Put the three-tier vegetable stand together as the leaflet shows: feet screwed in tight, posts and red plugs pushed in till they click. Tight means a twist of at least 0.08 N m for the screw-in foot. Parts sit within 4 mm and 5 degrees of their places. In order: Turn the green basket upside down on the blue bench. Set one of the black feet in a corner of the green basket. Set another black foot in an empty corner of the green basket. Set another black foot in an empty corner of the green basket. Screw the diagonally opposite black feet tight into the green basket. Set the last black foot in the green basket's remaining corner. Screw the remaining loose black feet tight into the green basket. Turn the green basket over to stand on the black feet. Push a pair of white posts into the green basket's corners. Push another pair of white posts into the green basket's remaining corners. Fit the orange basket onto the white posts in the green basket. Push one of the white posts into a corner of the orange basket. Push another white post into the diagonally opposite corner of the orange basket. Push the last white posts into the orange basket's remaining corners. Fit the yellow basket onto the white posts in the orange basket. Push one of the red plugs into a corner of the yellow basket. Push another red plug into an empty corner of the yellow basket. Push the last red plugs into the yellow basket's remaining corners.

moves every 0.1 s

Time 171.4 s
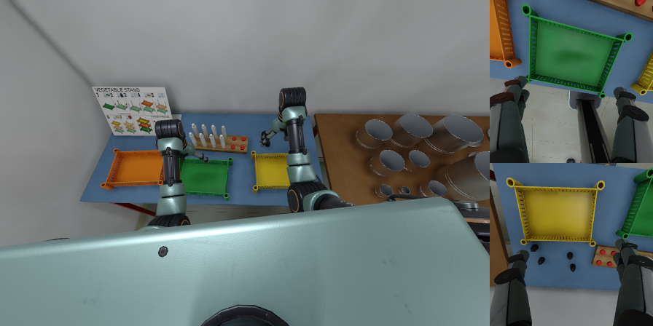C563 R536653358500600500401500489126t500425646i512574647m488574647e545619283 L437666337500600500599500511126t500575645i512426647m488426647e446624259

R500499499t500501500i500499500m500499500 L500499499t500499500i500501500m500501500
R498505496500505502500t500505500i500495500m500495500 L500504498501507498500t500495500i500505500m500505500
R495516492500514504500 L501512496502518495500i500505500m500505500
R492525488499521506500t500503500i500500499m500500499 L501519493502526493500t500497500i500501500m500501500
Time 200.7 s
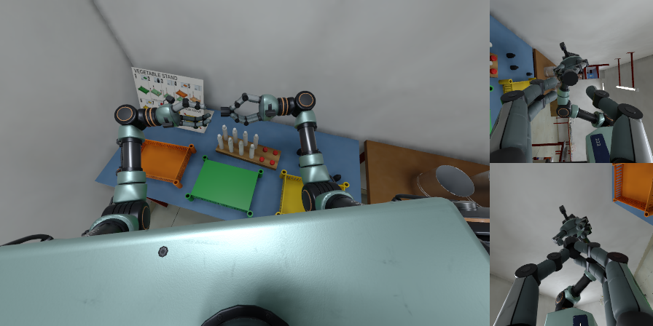C563 R489603354401500489504595469005t500490644i512513646m488511645e556620283 L465603352599500511501401488044t500531646i512471647m488470647e418618267

R501499499
hold
hold
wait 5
L511498500500500503500
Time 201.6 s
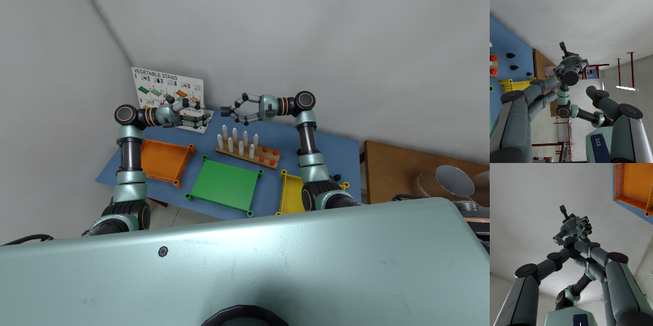C563 R489603354401500489503595469005t500490644i512513646m488511645e556620283 L465603352599501511502401488044t500531646i512471647m488470647e418618267

L521498501500501506500
L525498502499501506500
L525498502499501505500
L522499501
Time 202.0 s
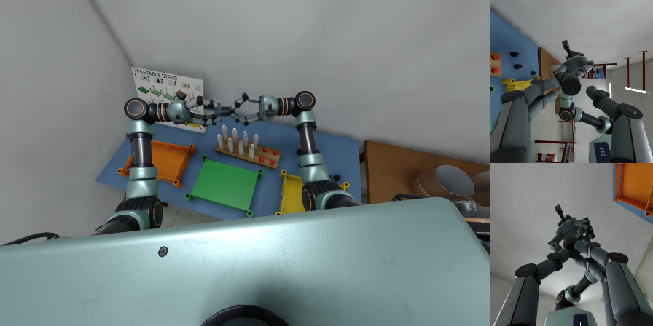C563 R489603354401500489503595469005t500490644i512513646m488511645e555620283 L475603353599508510509401489044t500531646i512471647m488470647e425619270

L517500500
R500499498 L509500499
hold
hold
Lt500496500i500504500m500504500
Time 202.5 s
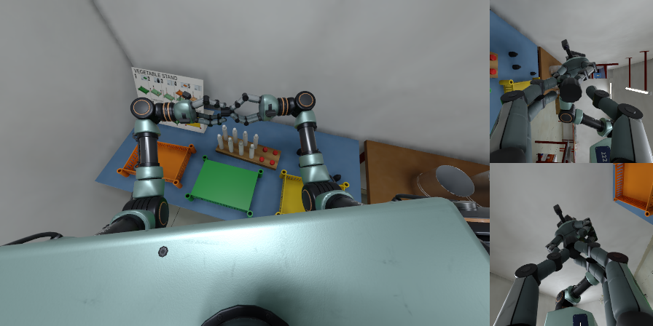C563 R489603354401500489503595469005t500490644i512513646m488511645e556620283 L479603353599508510510401489044t500531646i512471647m488470647e430619271

Lt500488500i500512500m500512500
Lt500488500i500512500m500512500
Lt500497500i500501500m500501500
Lt500496499i500503499m500503499
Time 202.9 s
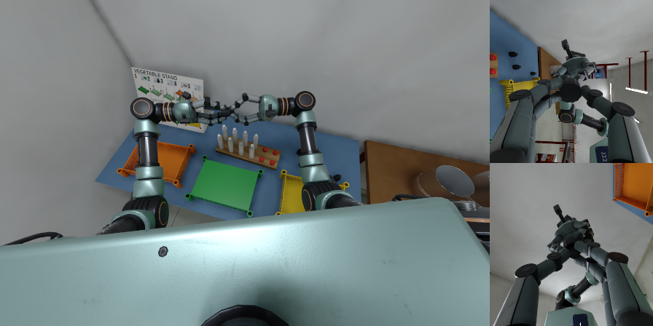C563 R489603354401500489503595469005t500490644i512513646m488511645e556620283 L479603353599508510510401489025t500522646i512480647m488479647e430619271

Lt500492497i500506498m500505498
Rt500506498i500496499m500496499 Lt500489496i500509497m500509497
Rt500502500i500499500m500499500
Rt500499500i500501500m500501500 Lt500490497i500508498m500508498
Rt500498500i500502500m500502500
Rt500497500i500503500m500503500
Rt500496500i500504500m500504500
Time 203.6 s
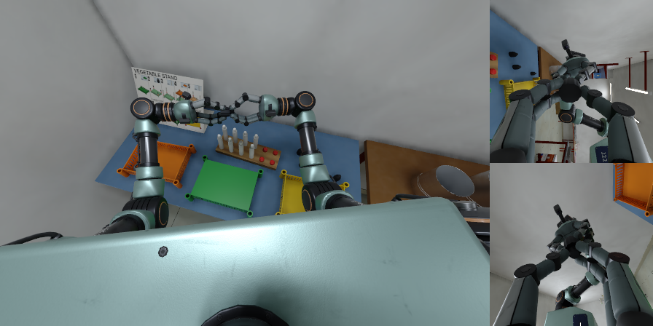C563 R489603354401500489503595469009t500488644i512515646m488513646e556620283 L479603353599509510510401489023t500520645i512480646m488480646e430619271

Rt500493500i500506500m500507500 L501499499
Rt500494501i500506501m500507501
Rt500495501i500503500m500504501
hold
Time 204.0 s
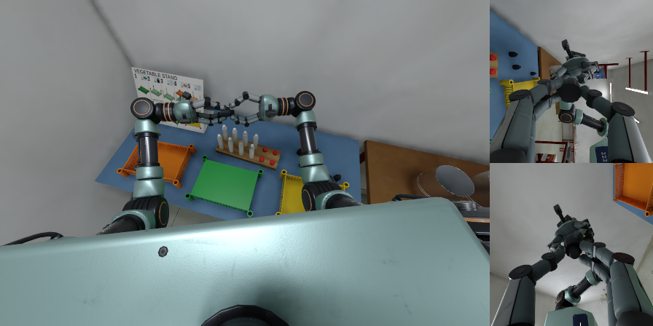C563 R489603354401500489503595469022t500481645i512521647m488520646e556620283 L479603353599509510510401489023t500520645i512480646m488480646e430619271

R502499499t500496500i500501500m500502500
R508499500t500497500m500502500
R515499500
R521499501
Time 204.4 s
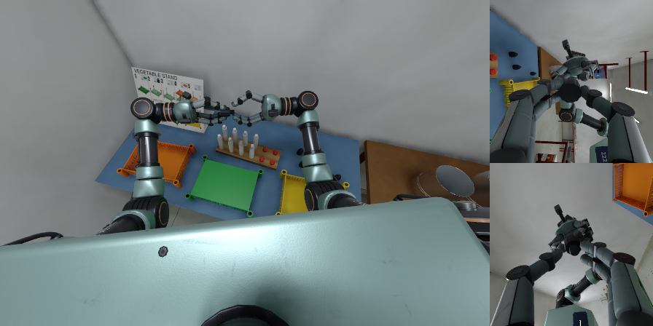C563 R493603355401500489503595469027t500477645i512521646m488521646e559620284 L479603353599508510510401489023t500520645i512480646m488480646e430619271

R524499501i500501500
R521499501
R515499500
R507499500
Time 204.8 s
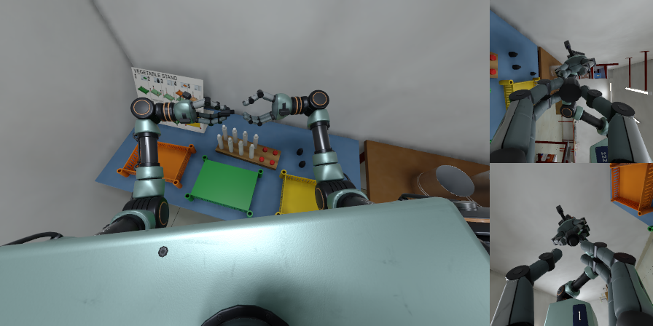C563 R501603356401500489503595469027t500477645i512522646m488522646e566619284 L479603353599509510510401489023t500520645i512480646m488480646e430619271

hold
hold
hold
hold
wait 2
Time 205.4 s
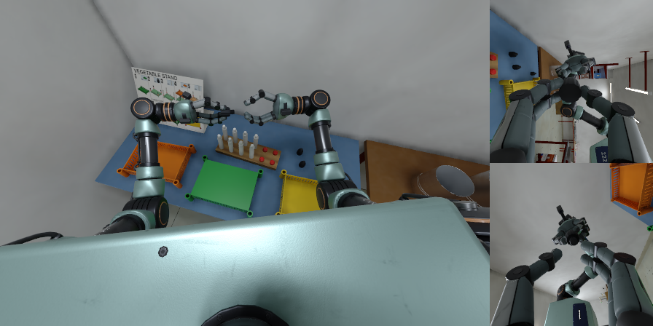C563 R502603356401500489503595469028t500477645i512522647m488522646e566619284 L479603353599509510510401489023t500520645i512480646m488480646e430619271

L501499499
hold
hold
hold
R501499498511500501500t500492500i500508500m500508500 L499510496500499504500
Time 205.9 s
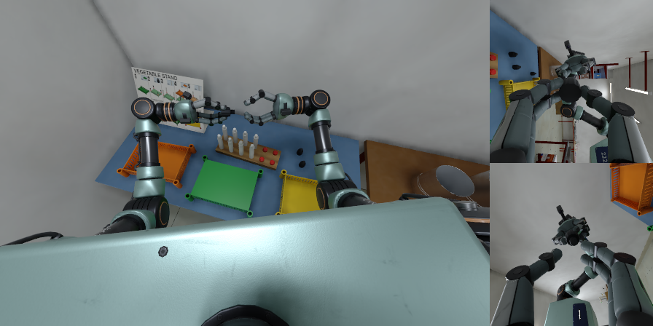C563 R502603356401500489503595469028t500477645i512522646m488522646e566619284 L479603353599509510510401489023t500520645i512480646m488480646e430619271

R501499499523500502500 L499522492499498509500
R501499499530500503500t500493500m500507500 L498534489498497513500
R501499499533500504500 L497541487497497516500
R502499498533500504500 L495545486497497518500
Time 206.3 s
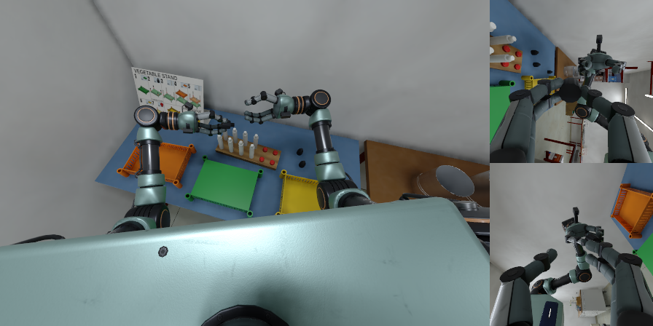C563 R502603356401500489500600504043t500470645i512529647m488529647e567619284 L478615350596524513525403492023t500520645i512480646m488480646e431622265

R502499499532500504500 L493544485497496518500
R502499499533500504500 L490545482497496519500
R501499499533500503500 L488543481497496519500
R501499498533500503500 L485541480496496519500
